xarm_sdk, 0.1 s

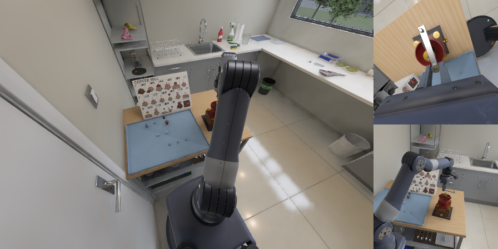R 529 -308 256, -1 0 -100, -97 24 1, 20. Base. Camera 13 123 748, 60 -24 -76, -38 -93 0
arm.set_servo_cartesian([529.5, -307.5, 256.1, 179.3, -0.1, -103.8])
arm.set_gripper_position(157)
base.move(0.0, 0.0, 0.0)

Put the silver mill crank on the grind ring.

arm.set_servo_cartesian([526.9, -332.6, 253.2, 179.7, -0.6, -104.3])
arm.set_gripper_position(66)
base.move(0.0, 0.1, 0.0)
